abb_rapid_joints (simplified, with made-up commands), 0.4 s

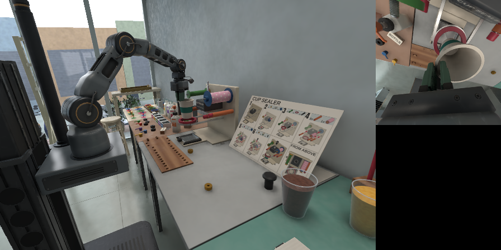R joints -23 35 77 0 68 -6, 552 208 267, 0 0 -100, 48 -88 0, 12. Torso joints 510. Base. Camera 151 -766 452, 39 87 -32, 90 -43 -7
MoveAbsJ [-23.0,35.0,77.3,-0.3,67.8,-5.7], v10, fine, tool0;
g_MoveTo 11.8;
Set_torso [509.7];
Set_base [0.0,0.0,0.0];

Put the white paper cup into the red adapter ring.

MoveAbsJ [-23.1,36.4,79.9,-0.7,63.6,-5.9], v80, fine, tool0;
g_MoveTo 9.3;
